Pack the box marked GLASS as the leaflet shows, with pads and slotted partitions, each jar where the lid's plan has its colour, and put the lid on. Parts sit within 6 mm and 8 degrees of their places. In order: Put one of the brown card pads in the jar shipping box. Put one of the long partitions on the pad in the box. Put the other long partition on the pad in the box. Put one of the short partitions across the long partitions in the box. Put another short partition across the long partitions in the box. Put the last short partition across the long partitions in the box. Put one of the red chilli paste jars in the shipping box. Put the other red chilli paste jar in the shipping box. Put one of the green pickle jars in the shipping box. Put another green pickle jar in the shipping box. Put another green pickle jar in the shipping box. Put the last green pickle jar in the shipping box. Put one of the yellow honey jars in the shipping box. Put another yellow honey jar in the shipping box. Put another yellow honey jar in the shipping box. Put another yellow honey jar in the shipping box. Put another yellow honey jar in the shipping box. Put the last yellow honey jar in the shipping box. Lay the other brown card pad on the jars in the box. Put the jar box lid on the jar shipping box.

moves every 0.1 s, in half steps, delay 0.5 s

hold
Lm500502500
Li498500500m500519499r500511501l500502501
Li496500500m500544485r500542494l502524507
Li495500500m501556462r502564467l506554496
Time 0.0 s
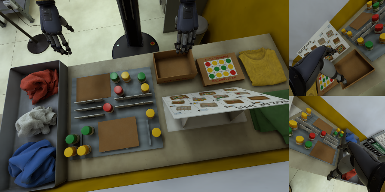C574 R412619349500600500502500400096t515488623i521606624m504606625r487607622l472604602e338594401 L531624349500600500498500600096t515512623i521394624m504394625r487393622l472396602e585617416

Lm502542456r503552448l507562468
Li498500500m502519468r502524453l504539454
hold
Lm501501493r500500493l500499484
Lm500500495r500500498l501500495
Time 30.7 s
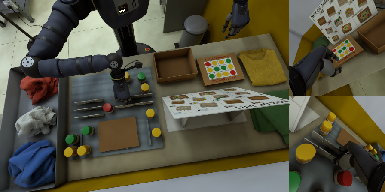C574 R469671299500600501513501401000t516542624i522555624m505555623r490540566l478539559e385613315 L597647373500600500485500599013t515473624i515434625m507456574r490460566l478461559e592610476

R574482548500494503500
R588500555
R589502557500496500500
R588500558e609494491
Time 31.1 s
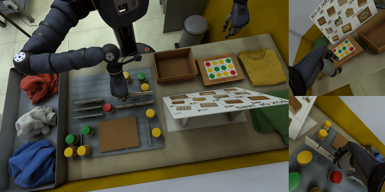C574 R471654300501600500513500401000t516542624i522555625m505555623r490540566l478539559e387606315 L597647373500600500485500599013t515473624i515434625m507456574r490460566l478461559e592610476

R586500559500496500500e606490498
R587500556500494500500e605494506
R588500558e601480514
R588500558500496497500e601470524
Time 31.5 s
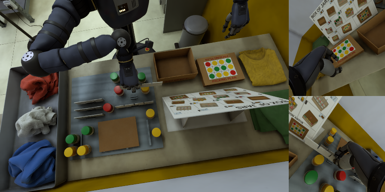C574 R487650310499600500517500401000t516542624i522555625m505555623r490540566l478539559e408603310 L597647373500600500485500599013t515473624i515434625m507456574r490460566l478461559e592610476

R585500555499494498500e597482529
R579502552e588494531
R569506545500496500500
R544516528
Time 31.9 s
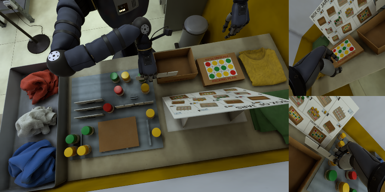C574 R506650322499600500520500402000t516542624i522555625m505555623r490540566l478539559e432600311 L597647373500600500485500599013t515473624i515434625m507456574r490460566l478461559e592610476

R519524513
R505516504
R500506500
hold
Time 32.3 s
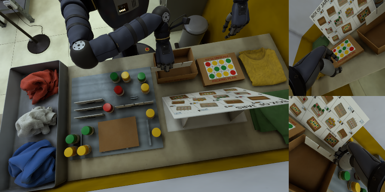C574 R524650334499600500523500403000t516542624i522555625m505555623r490540566l478539559e451598318 L597647373500600500485500599013t515473624i515434625m507456574r490460566l478461559e592610476

hold
hold
hold
hold
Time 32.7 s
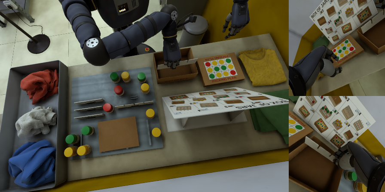C574 R528654337500600500524500403000t516542624i522555625m505555623r490540566l478539559e454600319 L597647373500600500485500599013t515473624i515434625m507456574r490460566l478461559e592610476

R498498501500504503500
R497500502496508505500
R500508503
R501514502
R503514500
R504510499500500497500
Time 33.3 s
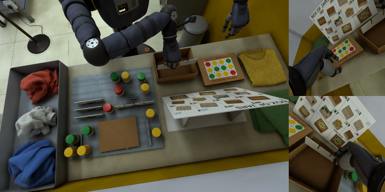C574 R528654337499600500522500403000t516542624i522555625m505555623r490540566l478539559e454600319 L597647373500600500485500599013t515473624i515434625m507456574r490460566l478461559e592610476

R503510500501500494500
R497518500501500492500
R494534499
R496548501500500497500
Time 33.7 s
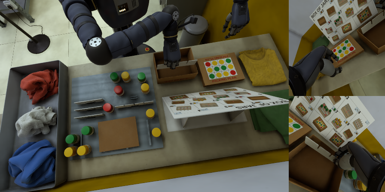C574 R528656337497600498520499402000t516542624i522555625m505555623r490540566l478539559e456601320 L597647373500600500485500599013t515473624i515434625m507456574r490460566l478461559e592610476

R498552501e503520500
R498548501
R500534500
R500524500
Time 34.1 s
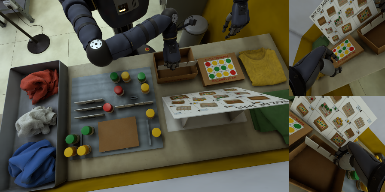C574 R528661337502600499520499402000t516542624i522555625m505555623r490540566l478539559e455604319 L597647373500600500485500599013t515473624i515434625m507456574r490460566l478461559e592610476

R500516500
R499514498
hold
hold
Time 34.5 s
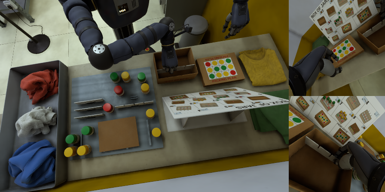C574 R528670337502600499520498402000t516542624i522555625m505555623r490540566l478539559e455609319 L597647373500600500485500599013t515473624i515434625m507456574r490460566l478461559e592610476

hold
hold
hold
Rt500507498i500497499m500497499
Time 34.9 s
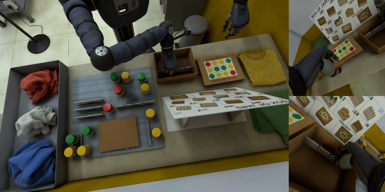C574 R528674337502600499520498402000t516542624i522555625m505555623r490540566l478539559e455611319 L597647373500600500485500599013t515473624i515434625m507456574r490460566l478461559e592610476

Rt499500500i500499500m500499500
Rt500498500i500501500m500502500
Rt500498500i500503500m500503500
Rt500497500i500504500m500504500
Rt500492500i500506500m500506501
Ri501504500m501505501
Rt500494500m501503501
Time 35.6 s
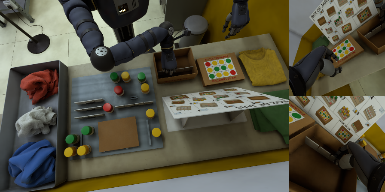C574 R528674337502600499520498402002t516540624i522556625m505556623r490540566l478539559e455610319 L597647373500600500485500599013t515473624i515434625m507456574r490460566l478461559e592610476

R500496500t499497500m501501501
R500480500i501501501m501501501
R498458501
R497432500
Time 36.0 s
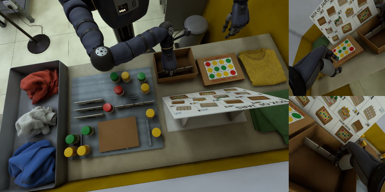C574 R528674337502600499520498402013t516534624i522562625m505561624r490540566l478539559e455610319 L597647373500600500485500599013t515473624i515434625m507456574r490460566l478461559e592610476

R491420491500502500500e484452494
R464444469
R436476445501502502500
R421496431501502502500
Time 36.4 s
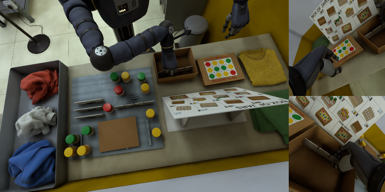C574 R528667337502600499520498402017t515531624i523563626m506563625r490540566l478539559e455608319 L597647373500600500485500599013t515473624i515434625m507456574r490460566l478461559e592610476

R419500430501504502500e400496470
R420500432e398496477
R422500432501502502500e398498484
R421500431e399496493
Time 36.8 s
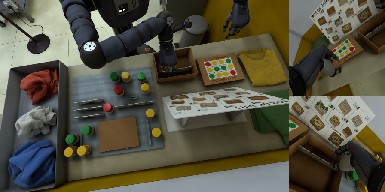C574 R521658331502600499519499402017t515531624i523563626m506563625r490540566l478539559e446602315 L597647373500600500485500599013t515473624i515434625m507456574r490460566l478461559e592610476

R420500432500504500500
R420500432
R420500432501502502500
R420502432500502503500e411500517
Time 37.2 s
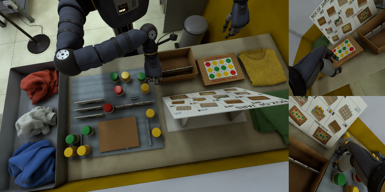C574 R501658314501600500517500401017t515531624i523563626m506563625r490540566l478539559e424601310 L597647373500600500485500599013t515473624i515434625m507456574r490460566l478461559e592610476

R424506434498504501500
R436522445
R451542459501502502500
R474546477
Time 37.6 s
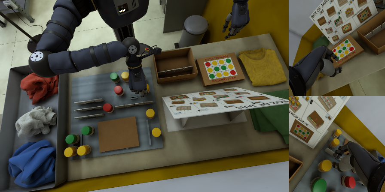C574 R483658299501600501515500401017t515531624i523563626m506563625r490540566l478539559e402602311 L597647373500600500485500599013t515473624i515434625m507456574r490460566l478461559e592610476

R491538491
R500522500
hold
hold
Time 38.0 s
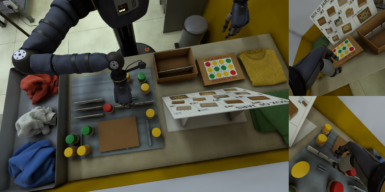C574 R471664288500600501513501401017t515531624i523563626m506563625r490540566l478539559e387605315 L597647373500600500485500599013t515473624i515434625m507456574r490460566l478461559e592610476

hold
hold
R502512499
R502524499499500498500
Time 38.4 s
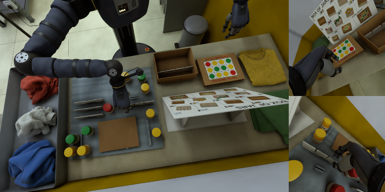C574 R471668288500600501513501401017t515531624i523563626m506563625r490540566l478539559e387607315 L597647373500600500485500599013t515473624i515434625m507456574r490460566l478461559e592610476

R500528500
R500522500
R500512500
hold
R500500500
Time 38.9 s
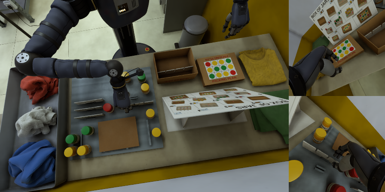C574 R471671288500600500513500401017t515531624i523563626m506563625r490540566l478539559e387609315 L597647373500600500485500599013t515473624i515434625m507456574r490460566l478461559e592610476

hold
hold
hold
Rt500506500i498495499m499495498
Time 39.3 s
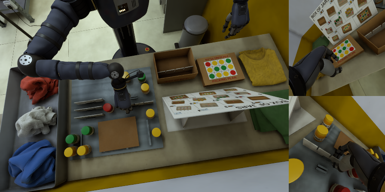C574 R471674288501600500513500401017t515531624i523563626m506563625r490540566l478539559e387610315 L597647373500600500485500599013t515473624i515434625m507456574r490460566l478461559e592610476

hold
Rt501507500i498495499m499495499
Rt501508499i499495499m499495499
Rt502509498i500495498
Ri500494498m499495498
Rt501509498i500494498m499495498
Rt501512496m500494497
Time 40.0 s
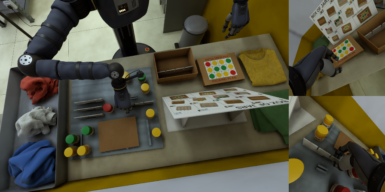C574 R471674288501600500513500401007t515536624i521558625m505558623r490540566l478539559e387610315 L597647373500600500485500599013t515473624i515434625m507456574r490460566l478461559e592610476

Rt501513495i499494498m500494497
Rt501515495m501494497
Rt501515494
hold
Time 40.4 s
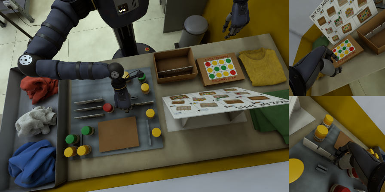C574 R471674288501600500513500401000t516540624i522555624m504555623r490540566l478539559e387610315 L597647373500600500485500599013t515473624i515434625m507456574r490460566l478461559e592610476

R499496498
R499480498e503486500
R500460500e498476501
R500438500e500470503
R501424502
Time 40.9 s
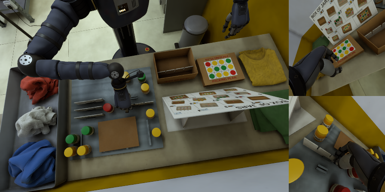C574 R471673288501600500513500401000t516542624i521555624m504555623r490540566l478539559e387610315 L597647373500600500485500599013t515473624i515434625m507456574r490460566l478461559e592610476

R510414510
R520420525501498502500
R542452549501496502500
R562484566500496500500e563480482
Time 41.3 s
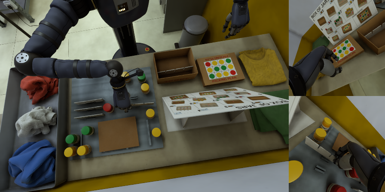C574 R471666287501600500513500401000t516542624i521556624m504554623r490540566l478539559e387606315 L597647373500600500485500599013t515473624i515434625m507456574r490460566l478461559e592610476

R572500577500496500500e579484480
R571502579500496500500e587484485
R570502581500496500500
R568500579501496502500
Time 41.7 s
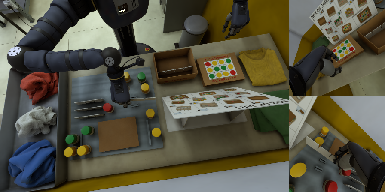C574 R475650293500600500514500401000t516542624i521556624m504554623r490540566l478539559e390600314 L596647373500600500485500599013t515473624i515434625m507456574r490460566l478461559e592610476

R570500578501496502500
R570500578500496500500
R571500579502496499500e601492514
R571500579502496499500e602486523
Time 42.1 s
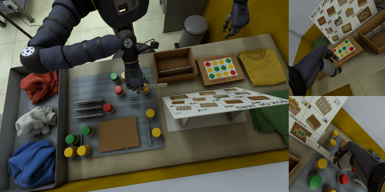C574 R493650312500600500518500402000t516542624i521556624m504554623r490540566l478539559e409596311 L597647373500600500485500599013t515473624i515434625m507456574r490460566l478461559e592610476

R570500578500496500500e600470534
R569500576500496500500e595472540
R564500572500496500500e585486540
R555504564500496500500
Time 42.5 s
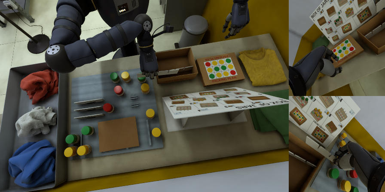C574 R506650327500600500520500402000t516542624i521556624m504554623r490540566l478539559e431595312 L597647373500600500485500599013t515473624i515434625m507456574r490460566l478461559e592610476

R536514541
R517522520502498499500
R505518507
hold
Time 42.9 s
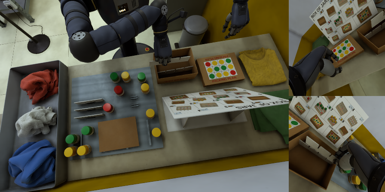C574 R522650344499600500523500403000t516542624i521556624m504554623r490540566l478539559e452591320 L597647373500600500485500599013t515473624i515434625m507456574r490460566l478461559e592610476

hold
hold
hold
hold
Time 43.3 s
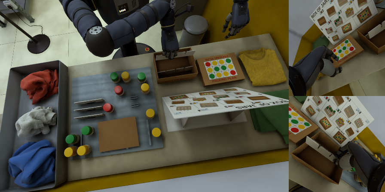C574 R527654350500600500524500403000t516542624i521556624m504554623r490540566l478539559e459593323 L597647373500600500485500599013t515473624i515434625m507456574r490460566l478461559e592610476

hold
R498500501496502501500
R498504504493504500500
R500510503
R501514502498500501500e507518500
R503512500500500500500e507520500
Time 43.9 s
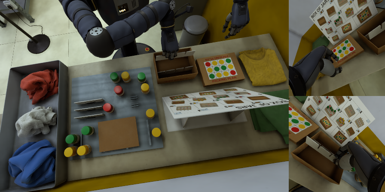C574 R527654350500600500524501403000t516542624i521556624m504554623r490540566l478539559e459593323 L597647373500600500485500599013t515473624i515434625m507456574r490460566l478461559e592610476

R503510500500500497500
R500512500500500493500
R497520500500500490500
R496536501
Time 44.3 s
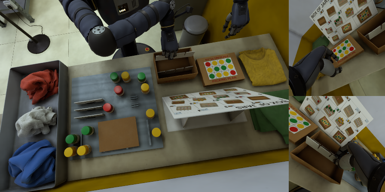C574 R527656350499600497523497403000t516542624i521556624m504554623r490540566l478539559e461595324 L597647373500600500485500599013t515473624i515434625m507456574r490460566l478461559e592610476

R497548500
R499550498
R499546498e500534497
R498534501e502530499
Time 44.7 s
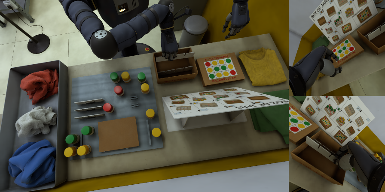C574 R527660350504600497523496403000t516542624i521556624m504554623r490540566l478539559e461597323 L597647373500600500485500599013t515473624i515434625m507456574r490460566l478461559e592610476

R498522501
R500516500
R500514500
R500508500
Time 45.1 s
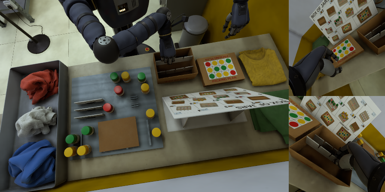C574 R527671350504600497523497403000t516542624i521556624m504554623r490540566l478539559e461604322 L597647373500600500485500599013t515473624i515434625m507456574r490460566l478461559e592610476

hold
hold
hold
hold
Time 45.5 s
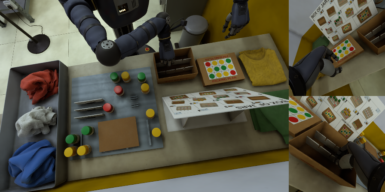C574 R527674350504600497523496403000t516542624i521556624m504554623r490540566l478539559e462608322 L597647373500600500485500599013t515473624i515434625m507456574r490460566l478461559e592610476

Rt500507498i500497499m500497499
Rt501500500i500499500m500499500
Rt500498500i500501500m500502500
Rt500498500i500503500m500503500
Rt500497500i500504500m500504500
Rt499492500i500506500m500506501
Rt499492500i501505501m501504502
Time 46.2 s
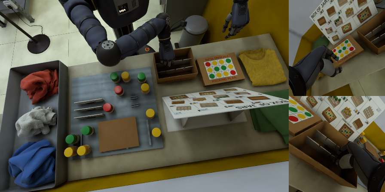C574 R527674350504600497523496403000t516541624i521556625m504555623r490540566l478539559e462608322 L597647373500600500485500599013t515473624i515434625m507456574r490460566l478461559e592610476

Ri502502501m502503502
R499496498i502501500m502502501
R500478500i501500500
R498456501t500499500
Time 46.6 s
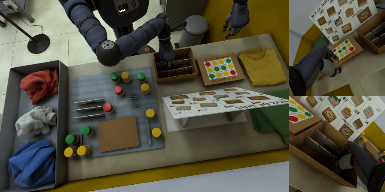C574 R527674350504600497523496403010t516535624i521561625m504560623r490540566l478539559e462608322 L597647373500600500485500599013t515473624i515434625m507456574r490460566l478461559e592610476

R496432498
R489420491i501500500
R460444472501502502500e455464478
R429478452e426480465
